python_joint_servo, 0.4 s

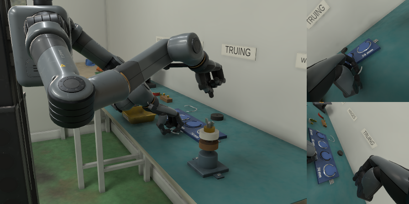R joints 9 64 -10 127 57 -53 -4, 566 -245 197, 34 -1 -94, 70 68 24, 0, tips 23 43 81, 23 47 124, 6 44 75, -13 40 67. L joints 51 16 -87 98 10 -97 111, 471 -91 7, 11 2 -99, -96 -26 -11, 0, tips 20 -40 103, 25 -62 109, 6 -44 75, -13 -40 67. Torso joints 653. Camera 153 -1088 433, 24 93 -27, 97 -25 -1
right.servo_j([0.152, 1.109, -0.174, 2.225, 0.996, -0.929, -0.062])
right.gripper.move(0.000)
right.move_thumb(0.023, 0.043, 0.081)
right.move_index(0.023, 0.047, 0.124)
right.move_middle(0.006, 0.044, 0.075)
right.move_ring(-0.013, 0.040, 0.067)
left.servo_j([0.888, 0.276, -1.517, 1.716, 0.166, -1.699, 1.945])
left.gripper.move(0.000)
left.move_thumb(0.020, -0.040, 0.103)
left.move_index(0.025, -0.062, 0.109)
left.move_middle(0.006, -0.044, 0.075)
left.move_ring(-0.013, -0.040, 0.067)
torso.move(0.653)

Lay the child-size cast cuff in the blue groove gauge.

right.servo_j([0.151, 1.108, -0.175, 2.224, 0.994, -0.927, -0.062])
right.move_thumb(0.024, 0.044, 0.080)
right.move_ring(-0.013, 0.041, 0.066)
left.servo_j([0.921, 0.292, -1.469, 1.787, 0.207, -1.765, 1.918])
left.gripper.move(0.005)
left.move_thumb(0.017, -0.031, 0.107)
left.move_index(0.025, -0.063, 0.109)
left.move_ring(-0.013, -0.041, 0.066)
torso.move(0.654)
